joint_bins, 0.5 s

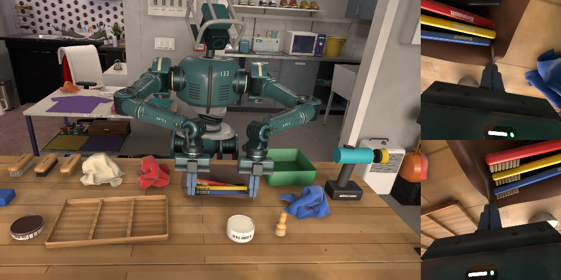R joints 86 18 -91 76 76 -81 59, 567 -60 49, 20 -1 -98, 0 100 -1, 2. L joints 85 30 -89 82 77 -80 53, 568 142 48, 20 -1 -98, 1 100 -1, 2. Torso joints 397. Base. Camera 1350 -55 604, -90 5 -43, 3 100 6

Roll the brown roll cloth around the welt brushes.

130 131 128 138 123 129 136 9 130 132 128 140 121 129 136 8 128 128 128 128
